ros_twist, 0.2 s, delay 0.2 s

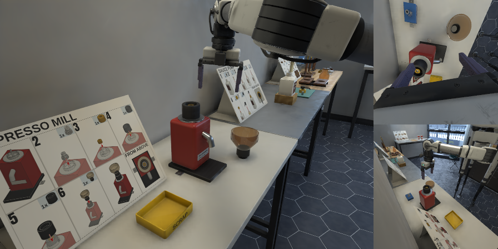R 776 -173 282, 7 -3 -100, -97 -22 -6, 110. Camera 524 583 471, 41 -83 -38, -90 -44 -1

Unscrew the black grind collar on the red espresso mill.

twist: {linear: {x: 0.125, y: 0.113, z: -0.017}, angular: {x: 0.09, y: 0.11, z: -0.51}}
gripper: {position: 0.110}
